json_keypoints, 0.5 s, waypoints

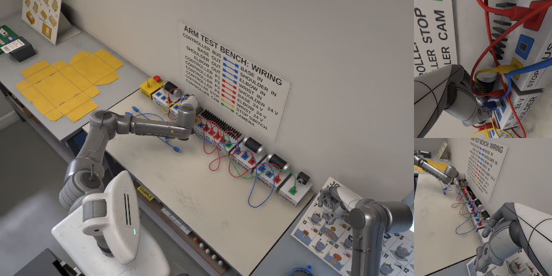R 562 -331 1121, -25 23 -94, 68 74 0, 10, tips 17 32 122, 18 70 124, 6 47 80, -11 43 71. L 723 462 892, 3 78 -63, -100 0 -5, 3, tips 16 -37 135, 17 -63 136, 7 -49 68, -11 -46 60. Base. Camera 1 -364 2058, 45 41 -79, 68 -73 0
{"right": {"points": [591.3, -358.5, 1234.4, 551.3, -341.9, 1121.4, 571.8, -319.6, 1121.5], "thumb": [16.6, 31.9, 122.1], "index": [18.1, 69.9, 123.9], "middle": [6.4, 46.9, 80.3], "ring": [-10.7, 43.4, 71.3]}, "left": {"points": [718.8, 368.9, 967.4, 710.9, 462.0, 891.2, 734.1, 462.0, 892.3], "thumb": [16.2, -36.7, 134.7], "index": [16.9, -63.1, 136.0], "middle": [7.2, -49.1, 67.5], "ring": [-10.7, -46.4, 60.3]}, "base": [0.0, 0.0, 0.000]}

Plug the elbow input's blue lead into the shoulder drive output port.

{"right": {"points": [591.5, -357.9, 1234.5, 551.5, -341.4, 1121.5, 571.9, -319.1, 1121.6], "thumb": [16.8, 32.1, 121.9], "index": [18.1, 70.1, 123.9], "middle": [6.3, 47.2, 80.7]}, "left": {"points": [718.6, 369.0, 960.0, 712.4, 462.1, 884.0, 732.3, 462.1, 885.0], "thumb": [18.4, -54.8, 128.2], "index": [20.1, -44.7, 128.9], "middle": [7.0, -49.1, 67.8], "ring": [-10.8, -46.4, 60.4]}, "base": [0.0, 0.1, 0.000]}
